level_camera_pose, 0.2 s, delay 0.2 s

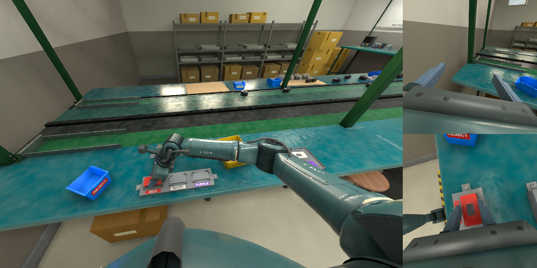R -200 491 300, -53 85 -9, -16 0 99, 39. L -673 293 -68, -51 9 86, 85 19 49, 110. Base. Head -10 40. Camera 534, 0 64 77, 100 0 0
R450623325447585491484500599039 L332573233449509586585519549110 B500500500 E500500

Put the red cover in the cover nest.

R450625325447584491485500599034
